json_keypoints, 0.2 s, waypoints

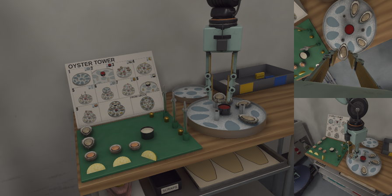R 877 309 162, -2 0 -100, 82 -57 -2, 47. Base. Camera 400 -397 505, 25 89 -38, 95 -31 -9
{"arm": {"points": [879.1, 308.9, 282.0, 849.1, 328.5, 162.6, 904.6, 290.2, 161.4]}, "base": [0.0, 0.0, 0.000]}

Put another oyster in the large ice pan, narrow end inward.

{"arm": {"points": [909.1, 292.5, 232.8, 879.6, 305.7, 112.8, 938.9, 279.5, 112.8]}, "base": [0.0, 0.1, 0.000]}
